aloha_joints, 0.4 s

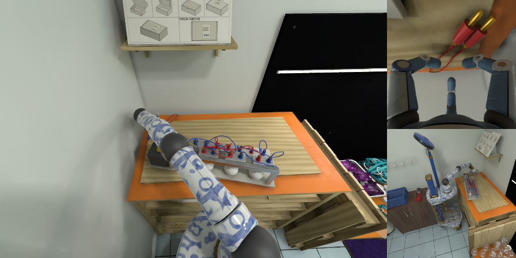R joints -35 74 -4 37 -28 48 2, 733 338 901, 55 -11 -83, 57 77 28, 44, tips 0 -30 133, 26 15 133, -26 15 133. Torso joints 571. Base. Head -3 46. Camera 21 147 1597, 70 -4 -72, -5 -100 0
[-0.619, 1.285, -0.061, 0.653, -0.495, 0.837, 0.028, 0.31, 0.000, -0.030, 0.133, 0.026, 0.015, 0.133, -0.026, 0.015, 0.133, 0.571, 0.000, 0.000, 0.000, -0.052, 0.800]

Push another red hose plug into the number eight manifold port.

[-0.622, 1.284, -0.069, 0.678, -0.500, 0.805, 0.049, 0.31, 0.000, -0.031, 0.133, 0.026, 0.016, 0.133, -0.026, 0.015, 0.133, 0.571, 0.000, 0.000, 0.000, -0.052, 0.801]
